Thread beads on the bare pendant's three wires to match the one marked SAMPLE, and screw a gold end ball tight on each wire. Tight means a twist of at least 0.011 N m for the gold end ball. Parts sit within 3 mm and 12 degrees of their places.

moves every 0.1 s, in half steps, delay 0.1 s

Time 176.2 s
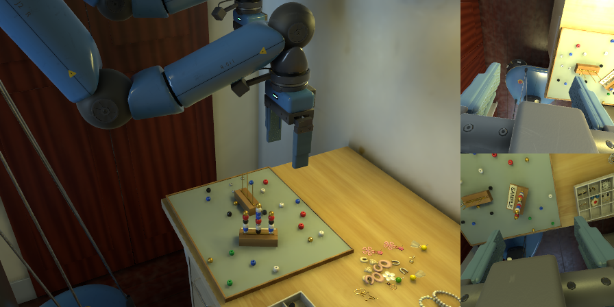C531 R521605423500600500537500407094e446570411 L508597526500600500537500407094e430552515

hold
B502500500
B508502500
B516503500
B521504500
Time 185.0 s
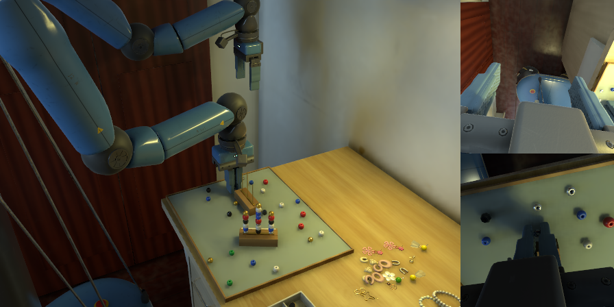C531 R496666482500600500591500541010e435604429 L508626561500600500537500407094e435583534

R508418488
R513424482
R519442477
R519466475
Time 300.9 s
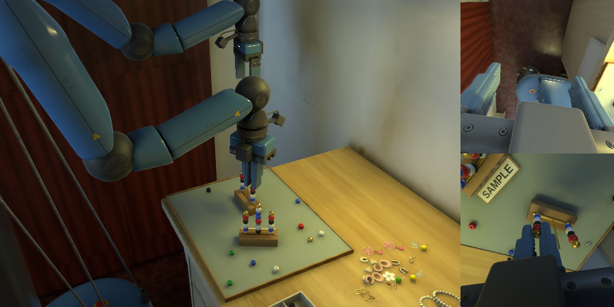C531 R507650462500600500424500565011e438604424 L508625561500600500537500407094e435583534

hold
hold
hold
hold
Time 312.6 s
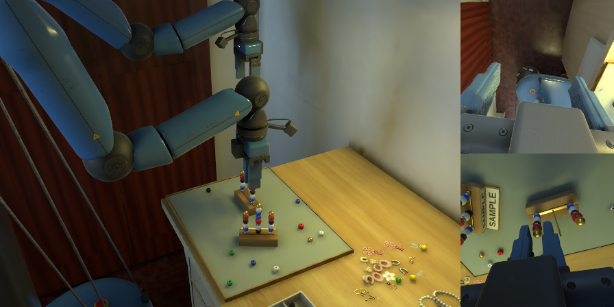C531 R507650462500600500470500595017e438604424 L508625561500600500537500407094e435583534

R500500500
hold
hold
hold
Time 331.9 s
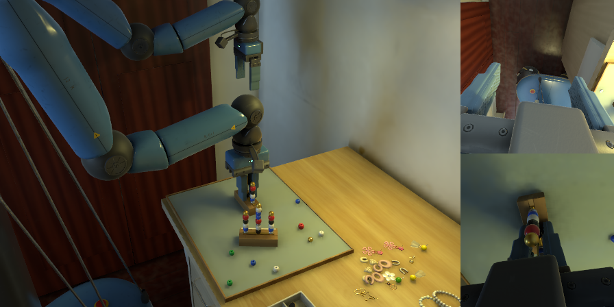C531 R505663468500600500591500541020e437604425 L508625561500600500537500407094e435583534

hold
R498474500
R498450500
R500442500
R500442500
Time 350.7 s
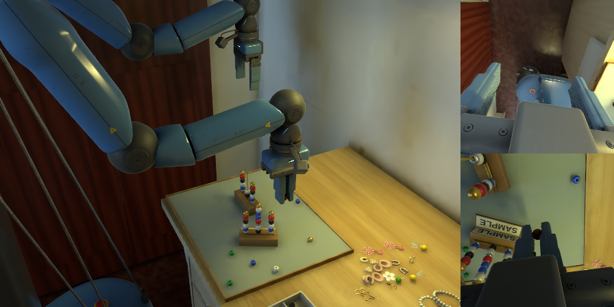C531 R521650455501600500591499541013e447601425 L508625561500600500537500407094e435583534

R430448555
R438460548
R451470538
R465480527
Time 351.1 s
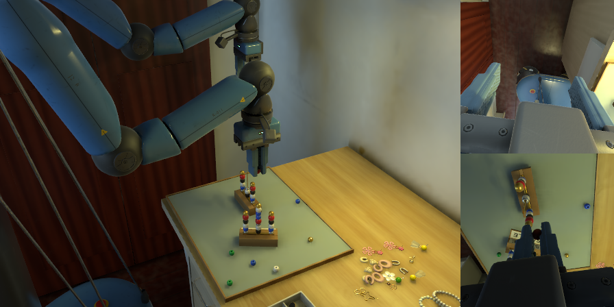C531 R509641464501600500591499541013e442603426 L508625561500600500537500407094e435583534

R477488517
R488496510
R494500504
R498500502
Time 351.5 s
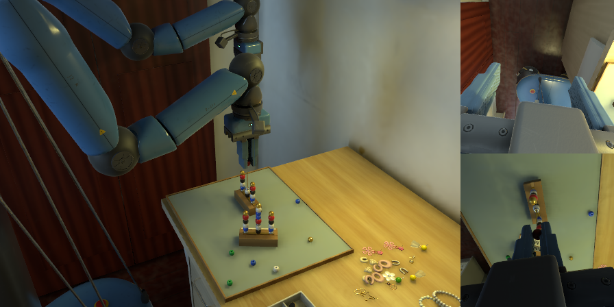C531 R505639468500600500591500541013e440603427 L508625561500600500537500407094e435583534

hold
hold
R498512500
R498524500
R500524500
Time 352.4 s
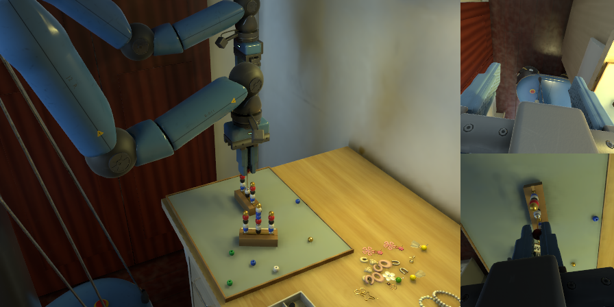C531 R504645468500600500591500541013e438604426 L508625561500600500537500407094e435583534

R500534500
R500536500
R500534500
R500522500
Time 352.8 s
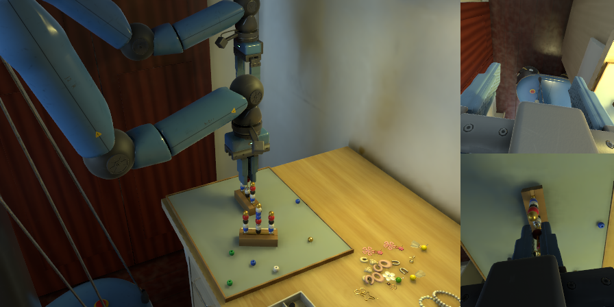C531 R505652468500600500591500541013e437604426 L508625561500600500537500407094e435583534

R498510498500500500514
R498502498500500500507
R500500500
hold
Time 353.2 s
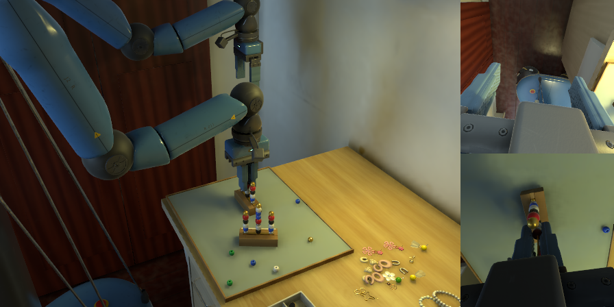C531 R504656468500600500591500541019e437604425 L508625561500600500537500407094e435583534

hold
hold
hold
hold
R498476500
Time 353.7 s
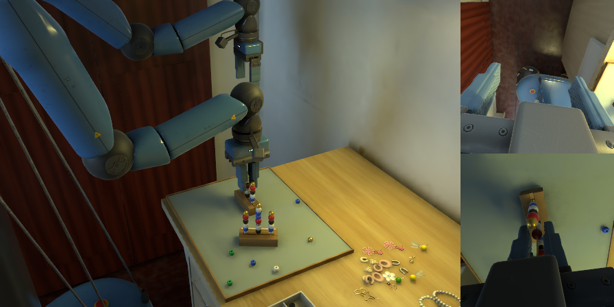C531 R505656468500600500591500541020e437604426 L508625561500600500537500407094e435583534

R498452500
R500442500
R500446500500506500500
R500468500500540500500
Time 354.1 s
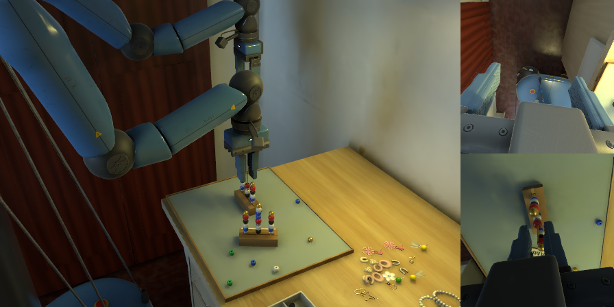C531 R504646468500600500591500541020e438604426 L508625561500600500537500407094e435583534

R500490498500568500500
R497496486500548500500
R493494468500516500500
R488494442
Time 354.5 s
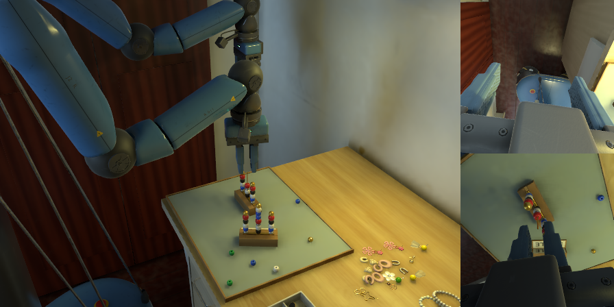C531 R504643467501600500600499508020e438604426 L508625561500600500537500407094e435583534

R485494417
R485496407
R485500403
R488506401
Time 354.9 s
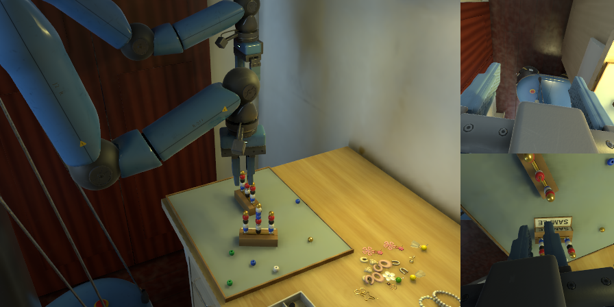C531 R501642450501600501600499507020e431606419 L508625561500600500537500407094e435583534

R491516404
R499528406
R505540412
R515558426
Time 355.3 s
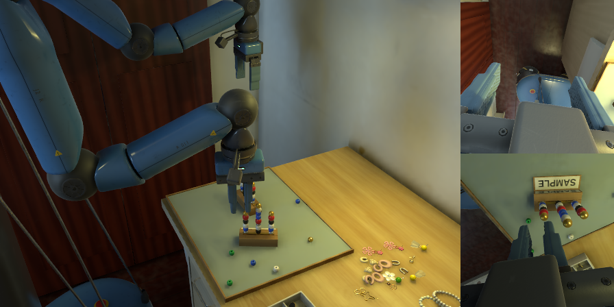C531 R500645429500600501600499507020e424608413 L508625561500600500537500407094e435583534

R522570445
R523564467
R518548487
R512528496
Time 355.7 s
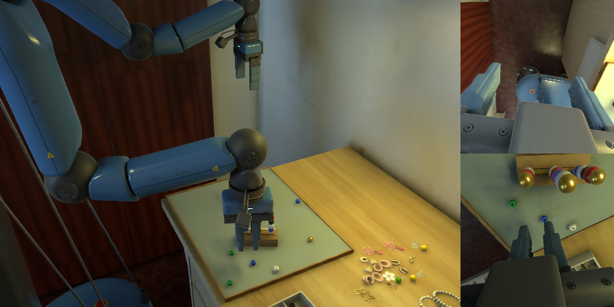C531 R503659416500600501600500507020e424608412 L508625561500600500537500407094e435583534

R506514498
hold
hold
hold
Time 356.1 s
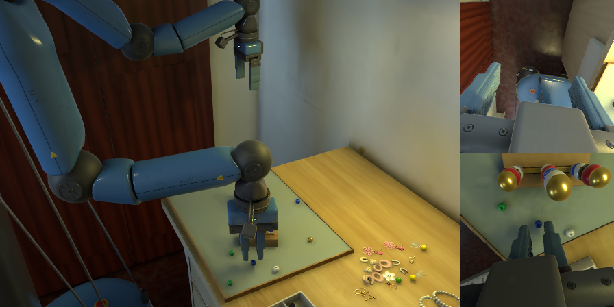C531 R505663416500600500600500508020e425608412 L508625561500600500537500407094e435583534

R502514502
R502526502
R500524500
R500518500
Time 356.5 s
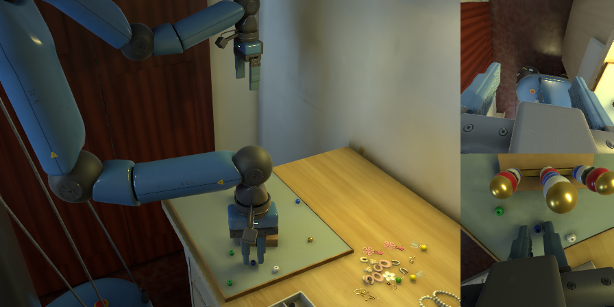C531 R505667416500600500600500508020e425608412 L508625561500600500537500407094e435583534

R500512500
R500506500
R500502500
hold
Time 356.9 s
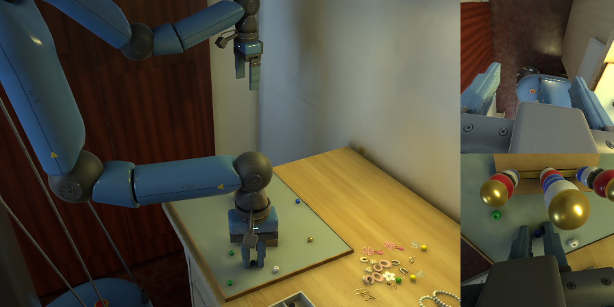C531 R506669416500600500600500508020e425608412 L508625561500600500537500407094e435583534

R500500500500500500489
hold
hold
hold
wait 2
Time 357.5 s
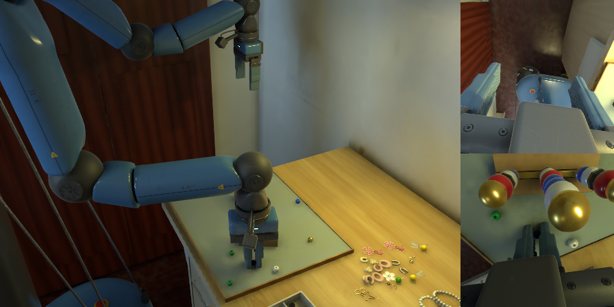C531 R506669416500600500600500508010e425608412 L508625561500600500537500407094e435583534

R500496500
R500482500500496500497
R498464496500492500500
R491438484500492500500
R481418475500490502500
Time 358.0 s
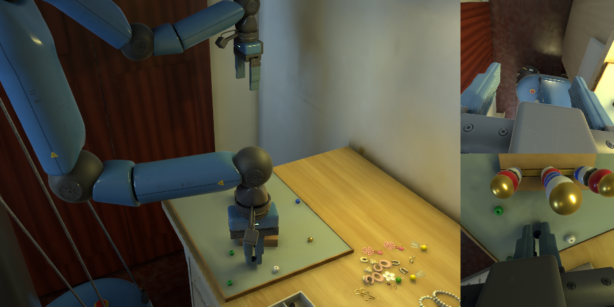C531 R506665416501600500599499511010e425608412 L508625561500600500537500407094e435583534

R473424485500490502500
R470440507500490500500
R476456545500490500500
R485470582500490502500
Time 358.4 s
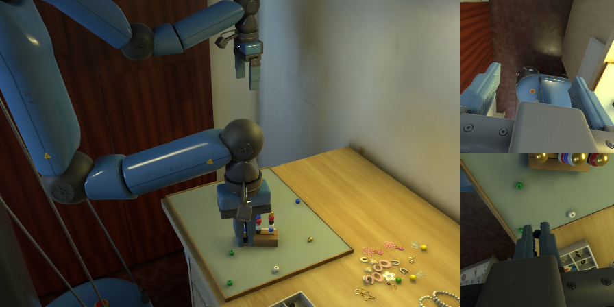C531 R500648415501600500598499519010e421608412 L508625561500600500537500407094e435583534

R494480600500490502500
R502486604500492500500
R508488606500492500500
R512488605502490502500
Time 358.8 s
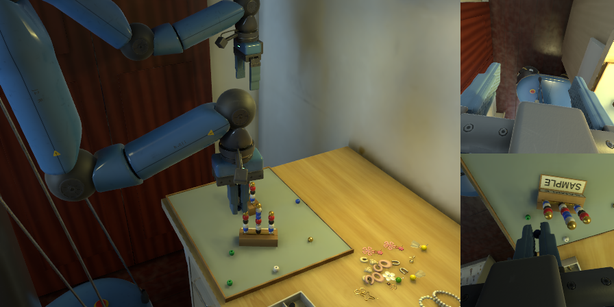C531 R499643436501600499597500526010e426607415 L508625561500600500537500407094e435583534

R516486605502490500500
R518488599502490500500
R517490583502490500500
R516490565502490500500
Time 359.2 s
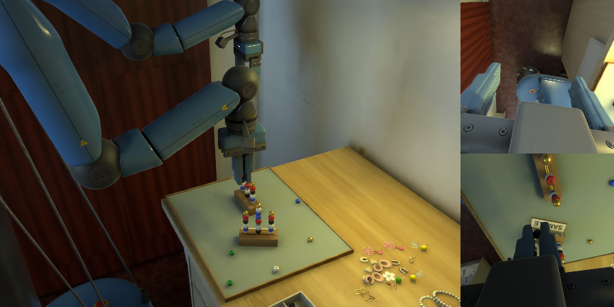C531 R502641456500600500595500532010e434606421 L508625561500600500537500407094e435583534

R510494546502490500500
R505496530500492500500
R503498514500494500500
R502498506502496500500
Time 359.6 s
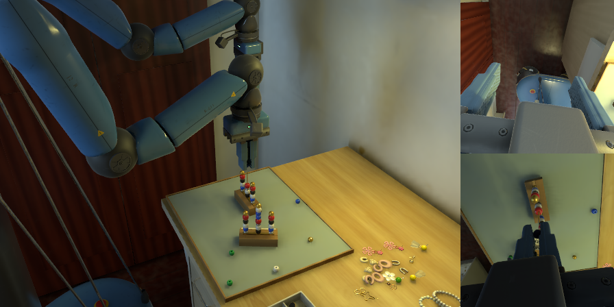C531 R504640467500600500592500539010e439604427 L508625561500600500537500407094e435583534

hold
hold
hold
R498512500
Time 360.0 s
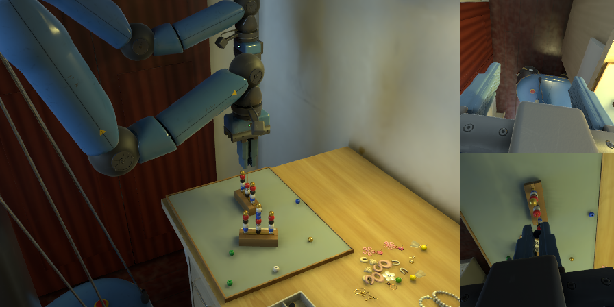C531 R505639468500600500591500541010e440603427 L508625561500600500537500407094e435583534

R498524500
R500522500
R500516500
R500516500
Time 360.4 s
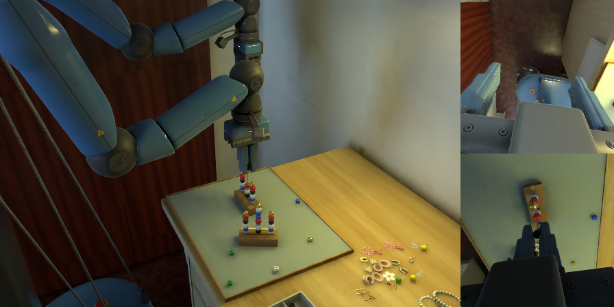C531 R505644468500600500591500541010e439604427 L508625561500600500537500407094e435583534

R500520500
R500530500
R500538500
R500530500
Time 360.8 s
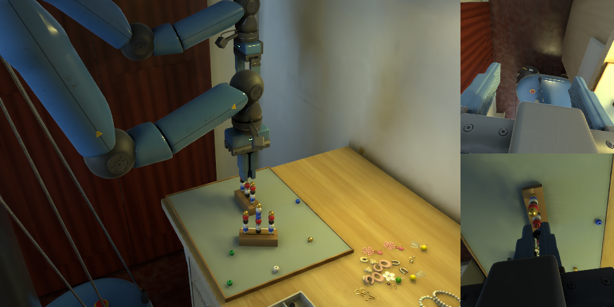C531 R504650468500600500591500541010e438604426 L508625561500600500537500407094e435583534

R500514500500498500510
hold
hold
hold
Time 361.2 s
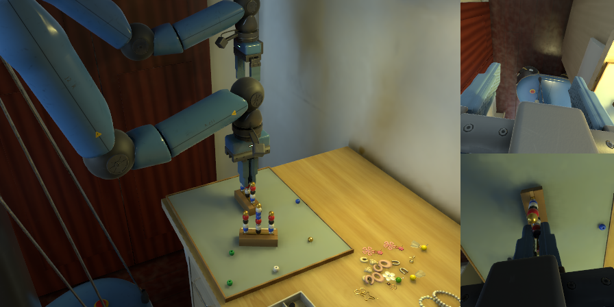C531 R505653468500600500591500541010e438604426 L508625561500600500537500407094e435583534

R498500498
hold
hold
hold
R500494500
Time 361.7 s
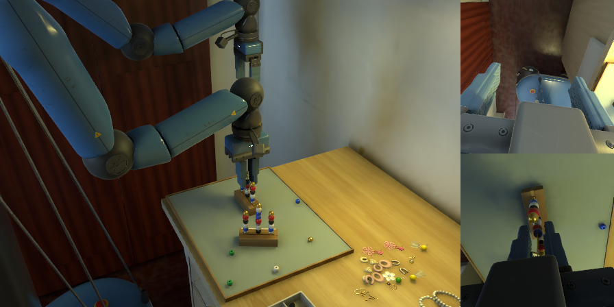C531 R504653468500600500591500541020e437604426 L508625561500600500537500407094e435583534

R500490500
R500482500
R500474500
R500466500
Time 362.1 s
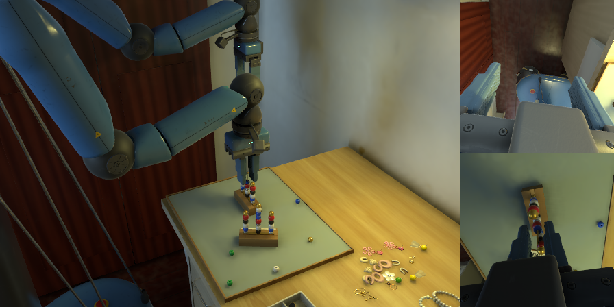C531 R505650468500600500591500541020e438604426 L508625561500600500537500407094e435583534

R500462500500504500500
R504466500498518500500
R508474500498530500500
R516486501500536500500
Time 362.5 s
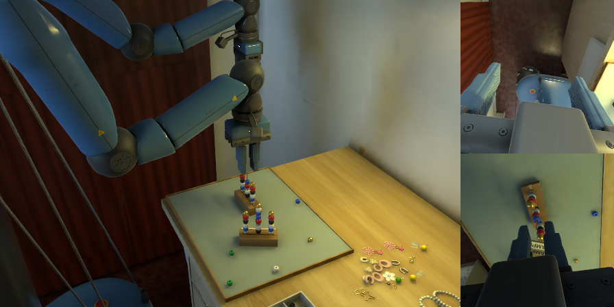C531 R505642468500600500595500530020e440603427 L508625561500600500537500407094e435583534

R524500501500538500500
R534512501500538500500
R540520499500538500500
R542524500500538500500
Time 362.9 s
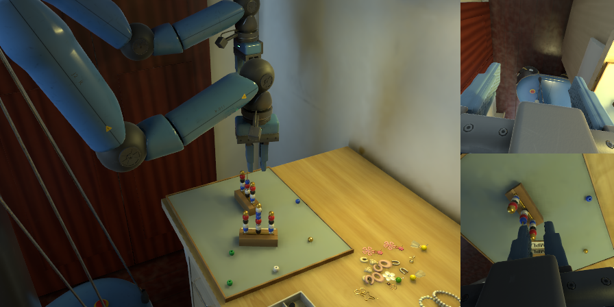C531 R513644468500600500600500500020e445601429 L508625561500600500537500407094e435583534

R540528499500538500500
R540530499500538498500
R538530499500536498500
R538530501500536500500
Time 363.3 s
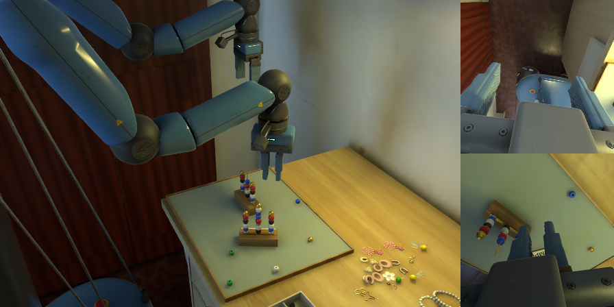C531 R521650468500600500597500475020e450599430 L508625561500600500537500407094e435583534

R538530501502538500500
R536530499500538498500
R534530499500536498500
R532526501500536498500
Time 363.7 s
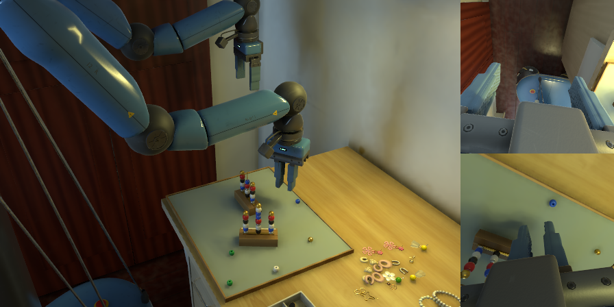C531 R530658468500600500584500445020e458594433 L508625561500600500537500407094e435583534

R526522501500538500500
R520516501500538500500
R516510499500538498500
R510506498500538498500
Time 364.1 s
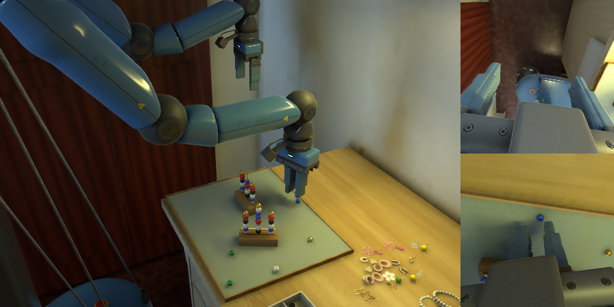C531 R535662468500600500564500423020e463591435 L508625561500600500537500407094e435583534

R506504500502536500500
R502502500500532500500
R502500500500526500500
R500500502500514500500
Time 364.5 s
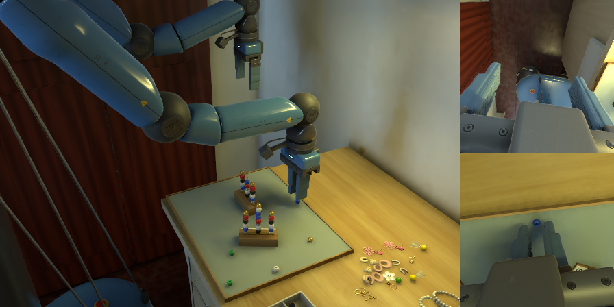C531 R536663468500600500545500411020e464590435 L508625561500600500537500407094e435583534

R500500500
hold
hold
R500512500
R500526500
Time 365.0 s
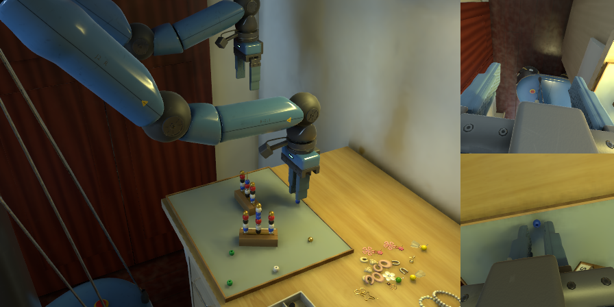C531 R536663468500600500541500409020e465590435 L508625561500600500537500407094e435583534

R498524500
R500516500
R500512500
R500508500
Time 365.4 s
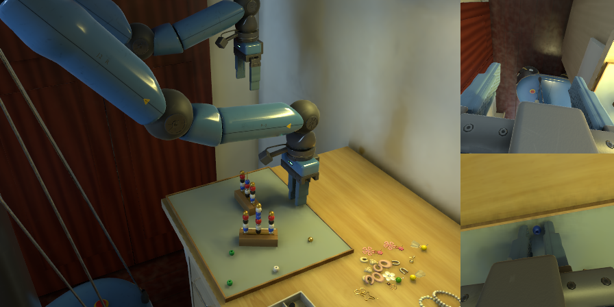C531 R536668468500600500542500409020e466589435 L508625561500600500537500407094e435583534

hold
hold
R498498500500500500488
hold
